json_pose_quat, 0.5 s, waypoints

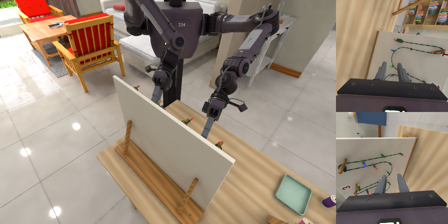R 556 -94 229, 78 -29 -55, -51 22 -83, 30. L 731 95 227, 74 -42 -53, 49 -21 85, 30. Base. Camera 1092 -41 702, -71 1 -71, 0 100 1
{"right": {"position": [0.556, -0.094, 0.229], "rotation": [0.276, -0.492, 0.731, -0.385], "gripper": 0.030}, "left": {"position": [0.731, 0.095, 0.227], "rotation": [0.425, 0.742, 0.464, 0.231], "gripper": 0.030}, "base": [0.000, 0.000, 0.000]}

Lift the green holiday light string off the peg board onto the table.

{"right": {"position": [0.563, -0.089, 0.225], "rotation": [0.287, -0.510, 0.705, -0.401]}, "left": {"position": [0.738, 0.088, 0.220], "rotation": [0.437, 0.761, 0.416, 0.238]}}
